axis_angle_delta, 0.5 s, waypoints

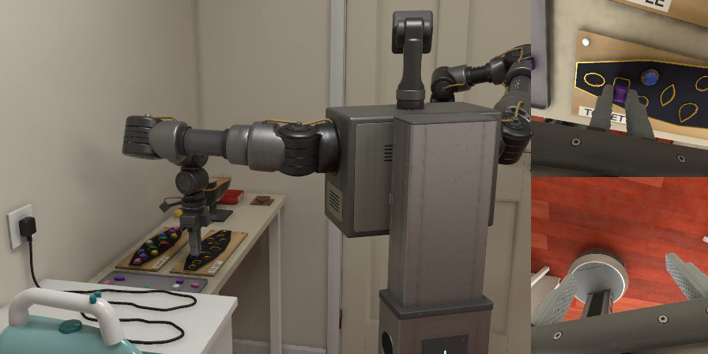R 514 -320 223, 0 0 -100, 0 -100 0, 110. L 421 477 52, 0 0 -100, 91 -42 0, 17. Base. Camera -1220 582 679, 95 -18 -24, -19 -98 -2

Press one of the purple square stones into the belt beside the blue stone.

right position: 0.0 0.0 0.0
left position: 0.2 0.0 -0.7; rotation: -0.10 -0.32 0.94 0.5; gripper: 0.0
base: 0.0 0.0 0.0
